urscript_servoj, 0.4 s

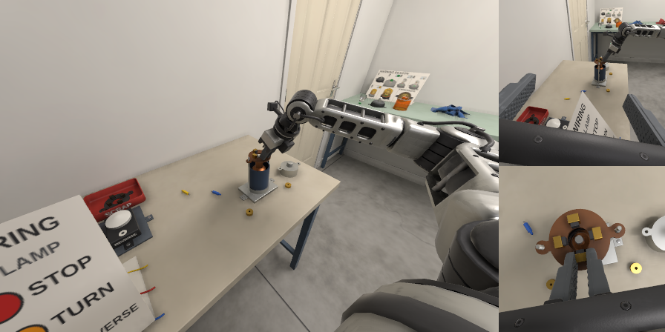R joints 73 70 -66 108 -105 72 26, 506 -322 179, 48 10 -87, 20 -98 0, 13. L joints 25 58 39 112 -54 90 -35, 332 315 444, 45 -87 -18, -87 -40 -29, 110. Torso joints 448. Base. Head -29 36. Camera 117 -43 477, 71 -39 -59, -49 -87 0
servoj([1.2792, 1.2281, -1.1586, 1.8918, -1.8405, 1.2616, 0.4598]) # right
rq_move(225) # right
servoj([0.4415, 1.0157, 0.6762, 1.9562, -0.9354, 1.5662, -0.6113]) # left
rq_move(0) # left
set_torso([0.448])
set_base([0.000, 0.000, 0.0000])
set_head([-0.5067, 0.6270])

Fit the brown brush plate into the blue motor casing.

servoj([1.2648, 1.2307, -1.1640, 1.8943, -1.8520, 1.2430, 0.4630]) # right
rq_move(255) # right
set_base([0.000, 0.000, -0.0002])
